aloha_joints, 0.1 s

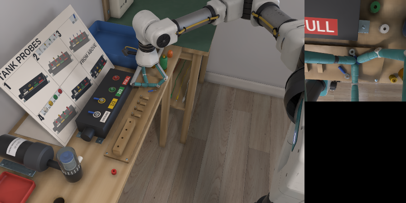R joints 87 60 -90 116 82 -85 165, 551 -279 -11, 0 0 -100, -31 -95 0, 4, tips 0 -6 166, 9 6 167, -7 3 167. Torso joints 264. Base. Camera 204 397 741, 29 -61 -73, -90 -44 1
[1.526, 1.042, -1.569, 2.029, 1.436, -1.486, 2.882, 0.02, 0.000, -0.006, 0.166, 0.009, 0.006, 0.167, -0.007, 0.003, 0.167, 0.264, 0.000, 0.000, 0.000]

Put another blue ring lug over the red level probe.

[1.534, 1.045, -1.563, 2.033, 1.446, -1.495, 2.881, 0.00, 0.000, -0.003, 0.165, 0.004, 0.003, 0.165, -0.003, 0.002, 0.165, 0.264, 0.000, 0.000, 0.000]
